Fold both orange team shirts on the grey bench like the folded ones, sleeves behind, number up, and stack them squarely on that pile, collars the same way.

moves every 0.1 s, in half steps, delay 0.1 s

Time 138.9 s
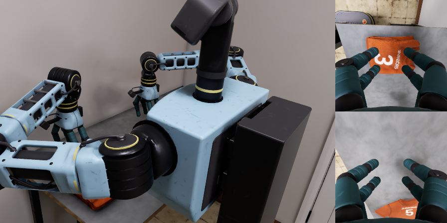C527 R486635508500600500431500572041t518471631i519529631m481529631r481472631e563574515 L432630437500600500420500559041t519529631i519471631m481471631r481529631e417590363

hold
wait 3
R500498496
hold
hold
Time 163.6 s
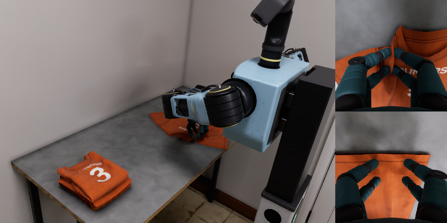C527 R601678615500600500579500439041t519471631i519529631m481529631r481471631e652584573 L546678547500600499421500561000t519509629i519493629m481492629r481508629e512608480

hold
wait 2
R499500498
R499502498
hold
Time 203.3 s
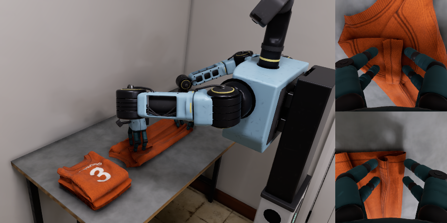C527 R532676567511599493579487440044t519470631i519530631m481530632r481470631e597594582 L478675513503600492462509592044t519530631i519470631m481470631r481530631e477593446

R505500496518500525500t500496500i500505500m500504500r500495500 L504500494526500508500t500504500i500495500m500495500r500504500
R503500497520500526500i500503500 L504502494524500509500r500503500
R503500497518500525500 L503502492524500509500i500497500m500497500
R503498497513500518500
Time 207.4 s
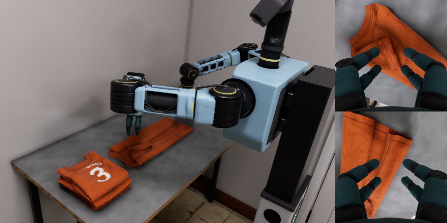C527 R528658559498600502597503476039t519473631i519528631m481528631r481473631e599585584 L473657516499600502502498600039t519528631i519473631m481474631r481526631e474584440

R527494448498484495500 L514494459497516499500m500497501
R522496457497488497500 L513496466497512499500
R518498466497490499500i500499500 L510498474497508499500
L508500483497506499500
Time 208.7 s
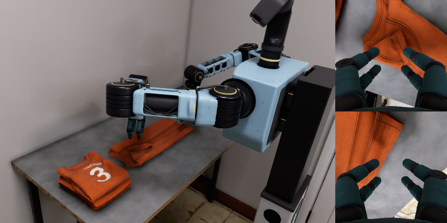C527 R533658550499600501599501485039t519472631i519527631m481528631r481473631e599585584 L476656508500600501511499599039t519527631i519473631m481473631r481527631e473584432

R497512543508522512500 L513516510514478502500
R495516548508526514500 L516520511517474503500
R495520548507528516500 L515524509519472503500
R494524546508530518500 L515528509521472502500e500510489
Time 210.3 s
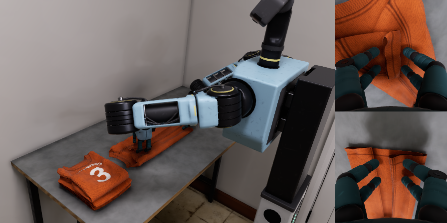C527 R528675570474594520575533443039t519472631i519527631m481527631r481473631e609594584 L481675513488594531467467588039t519527631i519473631m481473631r481527631e473594426

R488502508e485496500 L496502515
R483500512 L493500523
R479500516 L491498528
R476498520 L489498534
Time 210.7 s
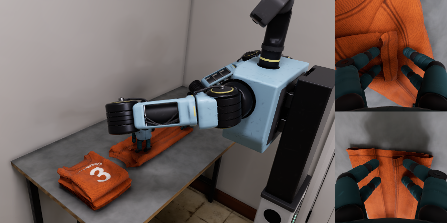C527 R526676571473594520575534443039t519472631i519527631m481527631r481473631e607594584 L480676516488594532467466588039t519527631i519473631m481473631r481527631e474595428

R474498520 L488498538
R472498521 L487498541
R472498521 L486496541
R474496520 L485496540e507496541
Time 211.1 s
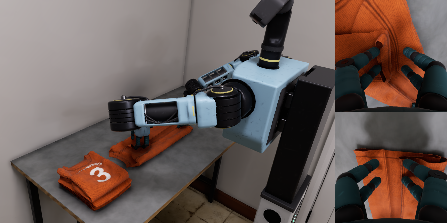C527 R522676575473594520575534443039t519472631i519527631m481527631r481473631e604594584 L478676522488594532467466588039t519527631i519473631m481473631r481527631e474596433

R478494514 L487492534
R483490510 L489488525
R490480507 L491476515
R495468502 L492466508500500500500
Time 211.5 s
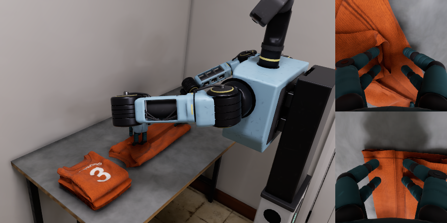C527 R518675578473594520575534443039t519472631i519527631m481528632r481473631e602593583 L475675527488594532467466588039t519527631i519473631m481473631r481527631e475595438

R497460499 L495460502498502501500
R498460496499496498500 L495460498497506499500
R498464495498492495500 L496466495494510501500
R499470494496486491500 L497470493491514500500
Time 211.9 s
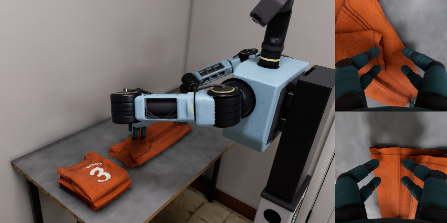C527 R517670578473594520575533443039t519472631i519527631m481528632r481473631e602591584 L474669528488594531468467589039t519527631i519473631m481473631r481527631e475593438

R501474488495484489500 L499474492488518499500
R502476486497482488500 L500474491488518499500
R505478482497482488500 L500476489488520499500
R506478480495482489500 L501476487488520499500
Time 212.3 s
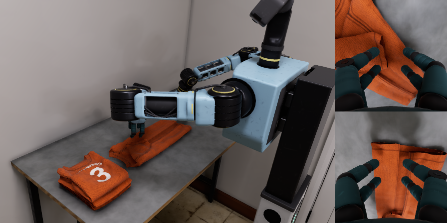C527 R517666576477596516582528450039t519472631i519527631m481528632r481473631e601589584 L474665527491596526476472593039t519527631i519473631m481473631r481527631e474590439

R509478476495482489500 L500478485488520499500
R510478474495482489500 L501478482488520499500
R513480470495482489500 L502480479487520499500
R513482466495482489500 L501480478487520499500
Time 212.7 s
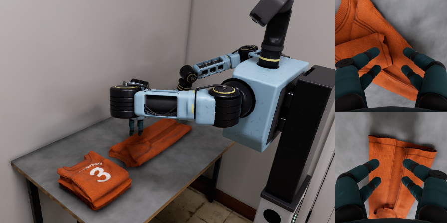C527 R519662573482598511588521457039t519472631i519527631m481528632r481473631e601588584 L474661525495598521487478597039t519527631i519473631m481473631r481527631e474588439

R514482463495482489500 L502482475487520499500
R515484460497482488500 L503484472488518499500
R518486457496482486500 L504484470488518499500
R520488456494482487500 L503486468488520499500
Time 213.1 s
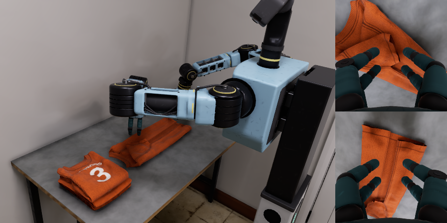C527 R521660567487599508593515466039t519472631i519527631m481528632r481473631e600586584 L474659521497599515497485599039t519527631i519473631m481473631r481527631e474586438

R521488453494482487500 L505486467487520499500
R522488451495482489500e486490498 L506488464487520499500
R525490447495482489500 L507490462487520499500
R526492445495484489500 L508492459488520499500
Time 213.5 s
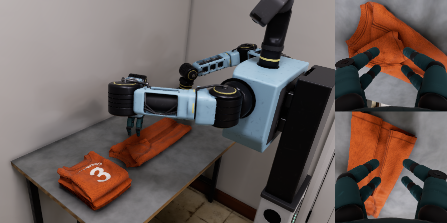C527 R524658560493600504597508475039t519472631i519527631m481528632r481473631e598586584 L474657516499600508508492599039t519527631i519473631m481473631r481527631e473585436

R526494445495484489500 L509494461488518499500
R523496448496486491500 L508496464489516500500
R519496459497488493500 L508498470491512500500
R516498467498490495500 L505498476494510501500
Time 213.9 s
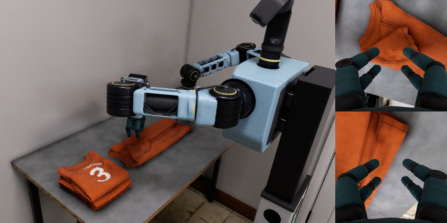C527 R528657551498600501599502483039t519472631i519527631m481528632r481473631e596585583 L476656509499600502518498598039t519527631i519473631m481473631r481527631e473584434

L504498485
hold
hold
hold
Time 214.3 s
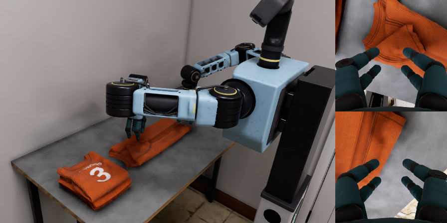C527 R529657548500600500599500487039t519472631i519527631m481528632r481473631e595585583 L476656507499600500521500598039t519527631i519473631m481473631r481527631e473583432

hold
B503500500
B512502501
B525504501
R496502502499500498500 L496504502499500498500 B536506501
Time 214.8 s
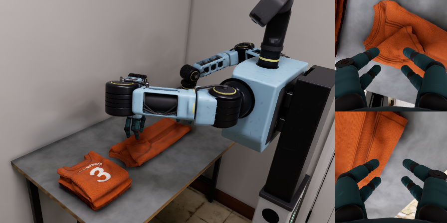C527 R527657549499600501599501487039t519472631i519527631m481528632r481473631e594585584 L474655508499600500521500598039t519527631i519473631m481473631r481527631e471583433

B542507502
L496502502 B543508502
B539507502
B530505501
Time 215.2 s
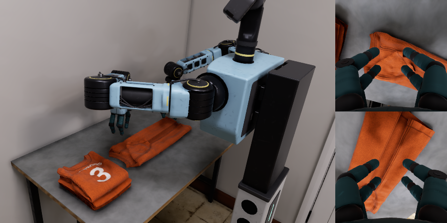C527 R510658558501600500599499488039t519472631i519527631m481528632r481473631e578585592 L456657517500600500521500598039t519527631i519473631m481473631r481527631e456584441

B518503501
hold
hold
hold
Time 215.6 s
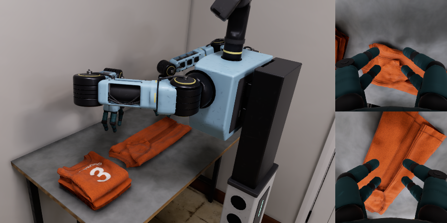C527 R504657561501600500599499488039t519472631i519527631m481528632r481473631e570585596 L451656519500600500521500598039t519527631i519473631m481473631r481527631e448583444

hold
hold
hold
hold
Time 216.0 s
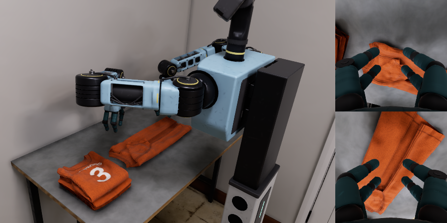C527 R504657561501600500599499488039t519472631i519527631m481528632r481473631e570585596 L451656519500600500521500598039t519527631i519473631m481473631r481527631e448583444

R503498497
hold
hold
hold
